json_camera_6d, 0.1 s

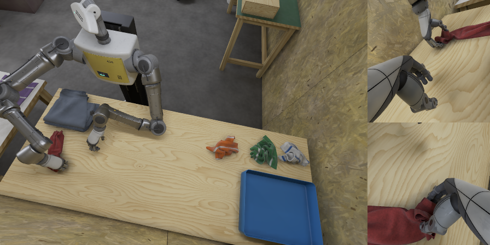R -777 238 1058, -54 21 81, 78 48 40, 50, tips 13 18 135, 25 83 136, 6 84 135, -12 84 131. L -536 126 1085, -7 42 90, 53 -75 39, 43, tips 14 -21 134, 25 -80 135, 6 -81 135, -11 -81 131. Base. Camera 1150, 8 -42 -90
{"right": {"position": [-0.777, 0.238, 1.058], "rotation": [0.310, -0.851, 0.424, 0.782, 0.482, 0.396], "gripper": 0.050, "thumb": [0.013, 0.018, 0.135], "index": [0.025, 0.083, 0.136], "middle": [0.006, 0.084, 0.135], "ring": [-0.012, 0.084, 0.131]}, "left": {"position": [-0.536, 0.126, 1.085], "rotation": [-0.845, -0.506, 0.171, 0.530, -0.751, 0.393], "gripper": 0.043, "thumb": [0.014, -0.021, 0.134], "index": [0.025, -0.080, 0.135], "middle": [0.006, -0.081, 0.135], "ring": [-0.011, -0.081, 0.131]}, "base": [0.000, 0.000, 0.000]}

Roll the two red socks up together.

{"right": {"position": [-0.777, 0.239, 1.059], "rotation": [0.310, -0.851, 0.423, 0.782, 0.481, 0.396], "gripper": 0.046, "thumb": [0.014, 0.022, 0.135], "index": [0.025, 0.080, 0.136], "middle": [0.006, 0.081, 0.135], "ring": [-0.012, 0.081, 0.131]}, "left": {"position": [-0.536, 0.126, 1.085], "rotation": [-0.845, -0.506, 0.171, 0.530, -0.752, 0.393], "gripper": 0.043, "thumb": [0.014, -0.021, 0.134], "index": [0.025, -0.080, 0.135], "middle": [0.006, -0.080, 0.135], "ring": [-0.011, -0.081, 0.131]}, "base": [0.000, 0.000, 0.000]}
